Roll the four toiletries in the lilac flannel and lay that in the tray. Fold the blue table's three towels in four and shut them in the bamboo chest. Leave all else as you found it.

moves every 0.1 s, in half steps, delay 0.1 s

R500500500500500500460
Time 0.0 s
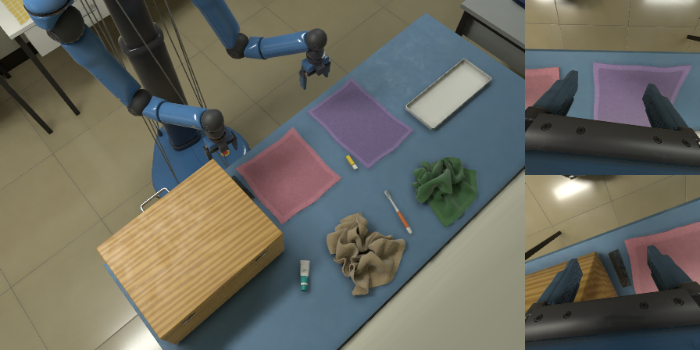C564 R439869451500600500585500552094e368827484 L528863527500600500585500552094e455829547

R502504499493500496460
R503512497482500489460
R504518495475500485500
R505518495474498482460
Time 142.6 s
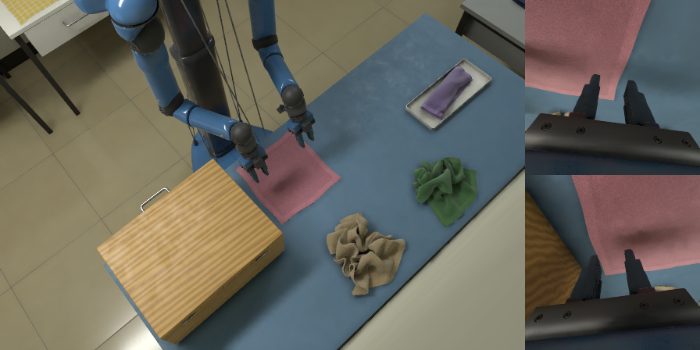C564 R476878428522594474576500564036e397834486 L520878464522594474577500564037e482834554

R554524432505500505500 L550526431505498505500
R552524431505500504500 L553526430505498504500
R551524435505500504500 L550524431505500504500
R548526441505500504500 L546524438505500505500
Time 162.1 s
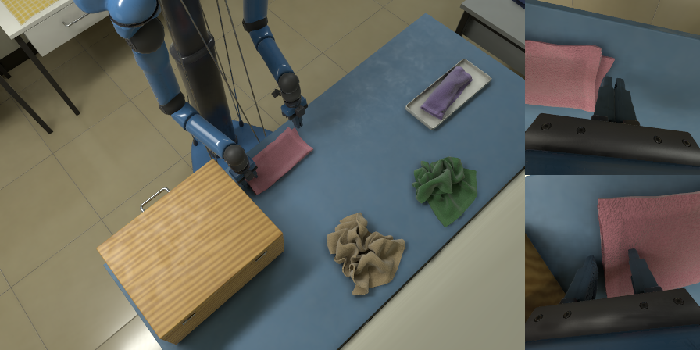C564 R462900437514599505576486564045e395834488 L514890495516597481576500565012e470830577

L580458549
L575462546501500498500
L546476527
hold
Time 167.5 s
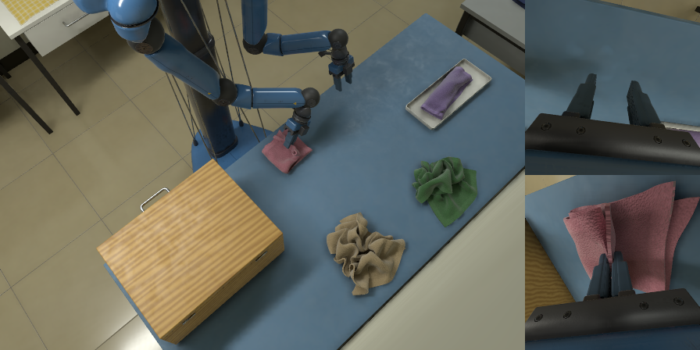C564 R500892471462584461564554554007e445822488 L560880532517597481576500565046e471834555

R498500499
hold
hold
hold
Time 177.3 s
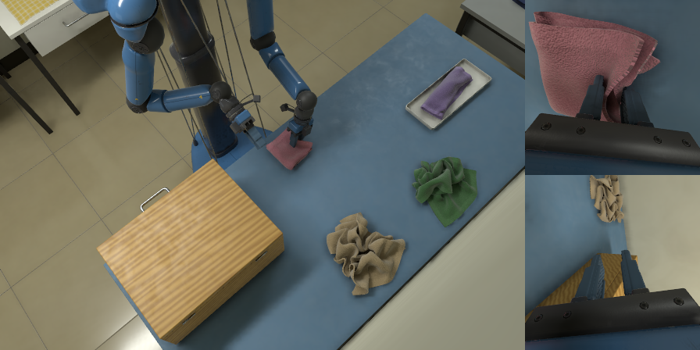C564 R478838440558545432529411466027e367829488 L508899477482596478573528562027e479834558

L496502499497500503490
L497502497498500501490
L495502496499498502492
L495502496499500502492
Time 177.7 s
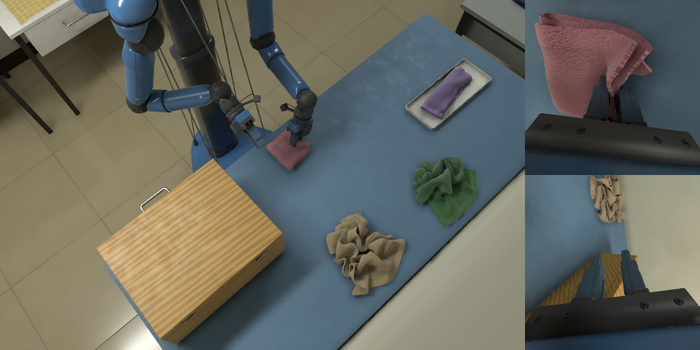C564 R478838440558545432529411466027e367828488 L507898476480595476573531561017e479834559

L496504499499500502493
L498504499499500502493
L498504499499500502494
hold
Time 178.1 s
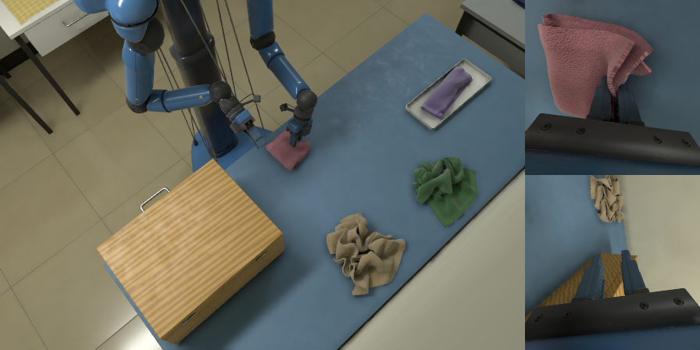C564 R478838440558545432529411466027e367828488 L507898476479595475572532561013e479834559

hold
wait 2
L502484499501500496500
L507462498503498490500
L513448497503498490500
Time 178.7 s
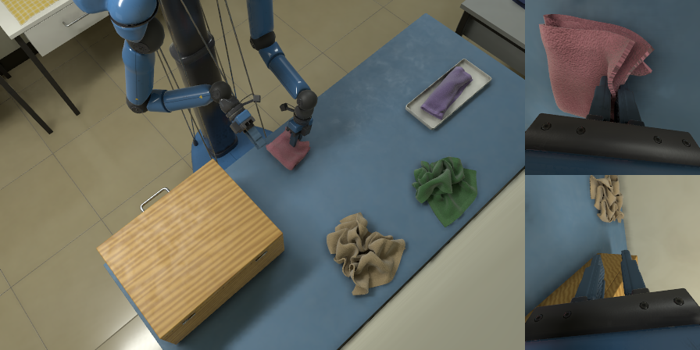C564 R478838440558545432529411466027e367829488 L507897476479595475572532561012e479834559

L519438499503500490500
L531432500502498484500
L539430500504498478500
L549432503506498479500
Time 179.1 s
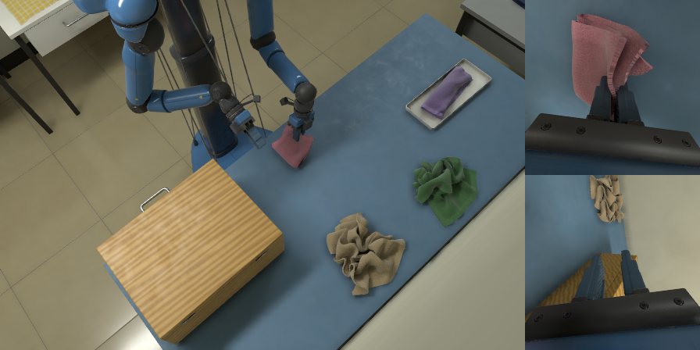C564 R478838440558545432529411466027e367829488 L511884475489597477574523563012e479834558

L559436506506498479500
L566444508503498482500
L572456510501500490500
L579466514500500492500
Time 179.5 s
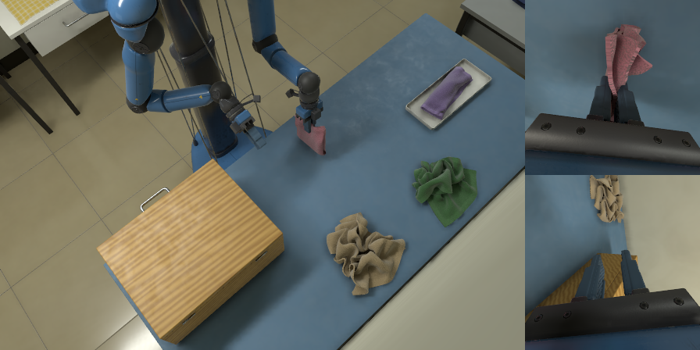C564 R478838440558545432529411466027e367829488 L524870476504598479576511564012e481834554

L584474517502500492500
L586478518502500492500
L586480518500500492500
L586482518500500492500
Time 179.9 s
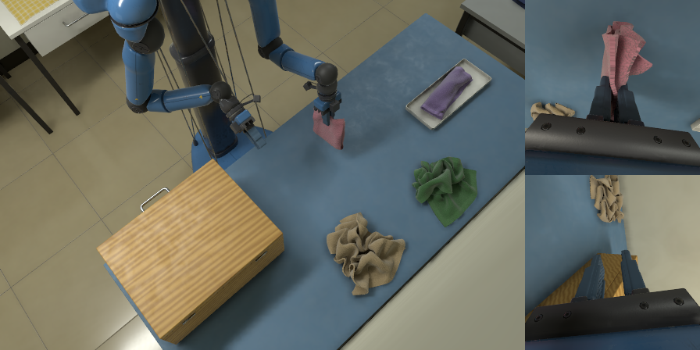C564 R478838440558545432529411466027e367829488 L542863479508598479576507564012e487834547

L586482518500498492500
L586480518500498492500
L586480518500500492500
L586480518500500492500
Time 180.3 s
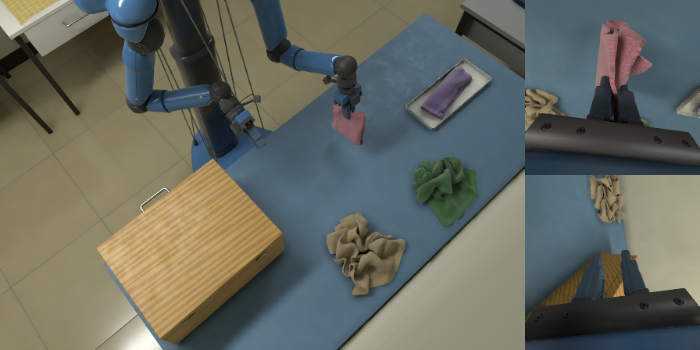C564 R478838440558545432529411466027e367829488 L561859483513597479576504565012e496832542

L581482516500500492500
L549488511
L515494504
hold
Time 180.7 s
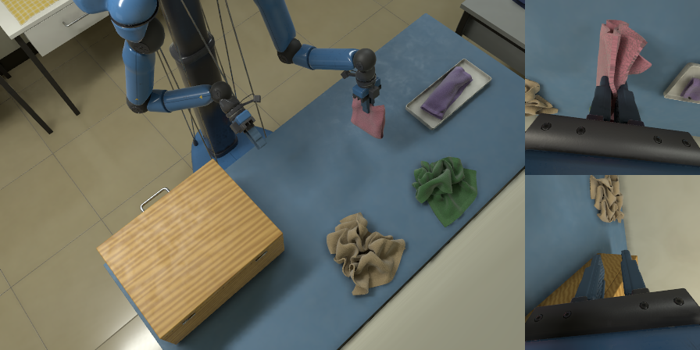C564 R479838440558545432529411466027e367828488 L577856486517596478576501564012e505830539

hold
hold
hold
hold
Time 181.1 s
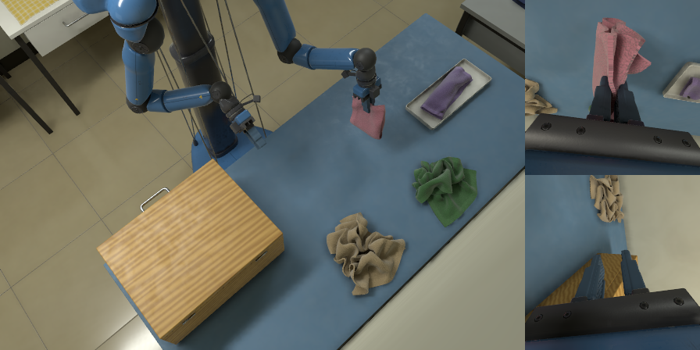C564 R478838440558545432529411466027e367829488 L577856486517596479576501565012e505830539

hold
L498500501
hold
hold
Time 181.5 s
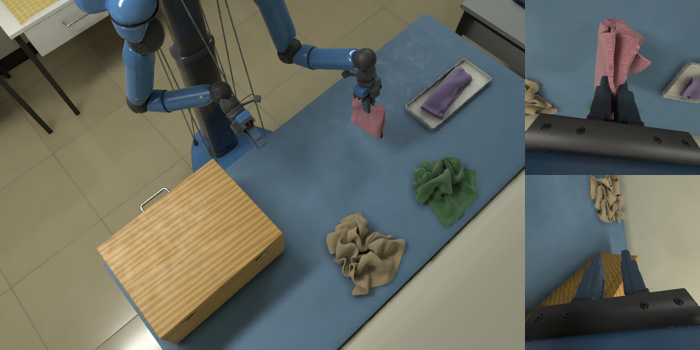C564 R479838440558545432529411466027e367829488 L577856486517596479576501565012e505830539

hold
hold
hold
hold
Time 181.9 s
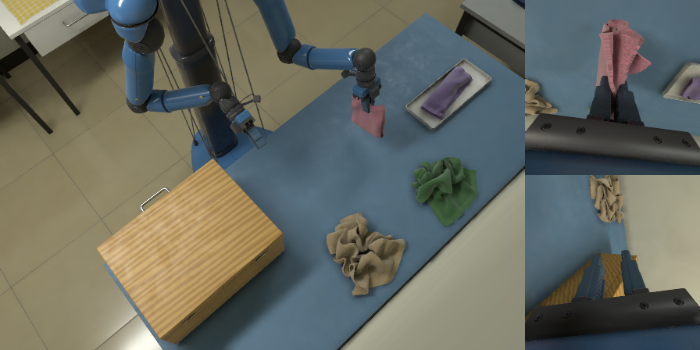C564 R478838440558545432529411466027e367829488 L577856486517596479576501565012e505830539

hold
hold
hold
B500498500
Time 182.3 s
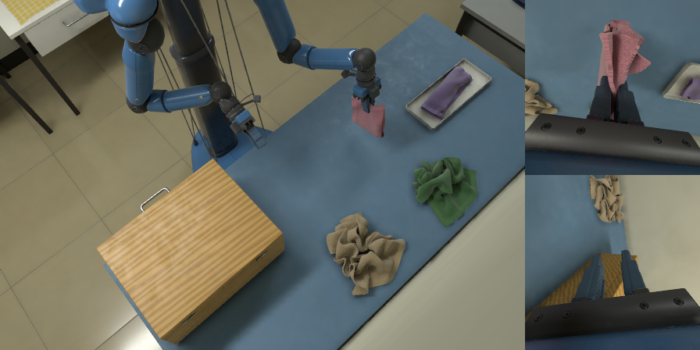C564 R478838440558545432529411466027e367829488 L577856486517596479576501565012e505830539

B498494500
B497488500
B495482500
B494477500
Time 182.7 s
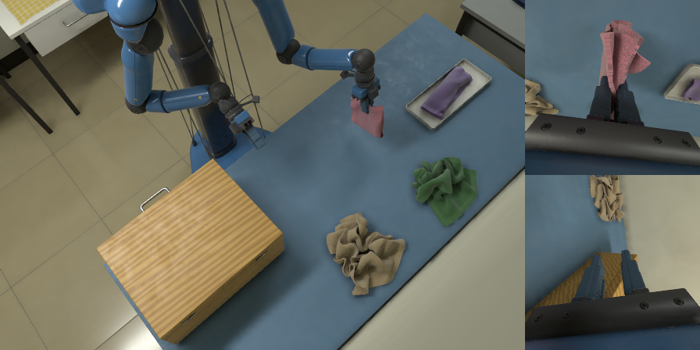C564 R477838439558545432530411466027e364829487 L575856486517596478576501565012e502830538

L495496496 B493472500
B492467501
B491462501
B490459500
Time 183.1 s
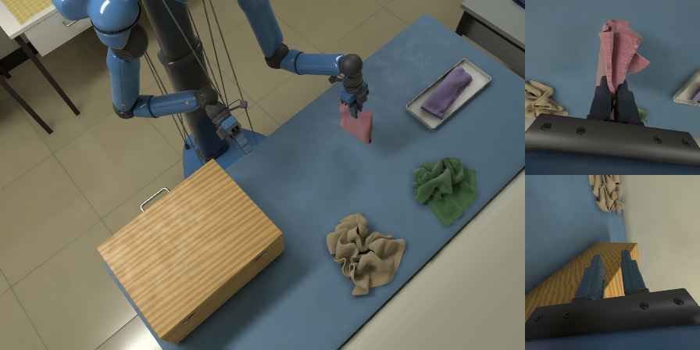C564 R465838434558545432529411466027e353829482 L564856480517596479576501565012e491830532

B489456500
B488453501
B487450501
B487448500
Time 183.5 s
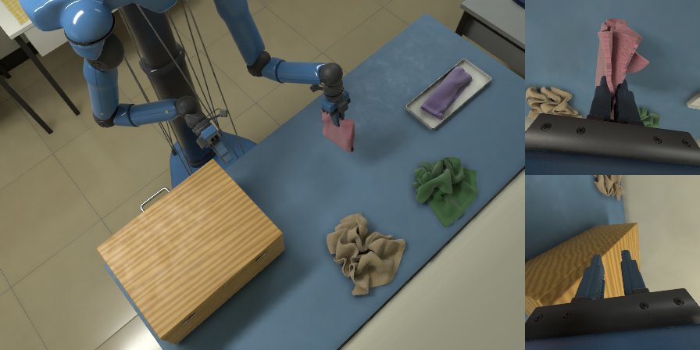C564 R447838425558545432530411466027e335829473 L546856472517596479576501565012e473830524

B487447500
B487447501
B487447501
B487447500
